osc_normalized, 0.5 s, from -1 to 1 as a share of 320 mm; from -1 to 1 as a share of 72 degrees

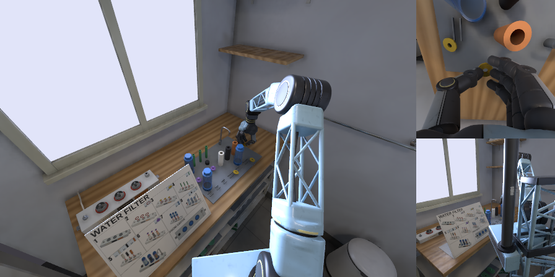R 824 -149 907, 1 2 -100, 75 67 2, 13, tips 0 -17 174, 30 12 176, 0 19 178, -30 14 176. Base. Camera 25 195 1637, 76 -8 -64, -10 -99 0

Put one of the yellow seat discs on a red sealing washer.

[-0.023, 0.055, 0.246, -0.001, -0.002, 0.011, 1.00, 0.000, 0.000, 0.000, 0.000, 0.000, 0.000, 0.000, 0.000, 0.000, 0.000, 0.000, 0.000, 0.000, 0.000, 0.000]
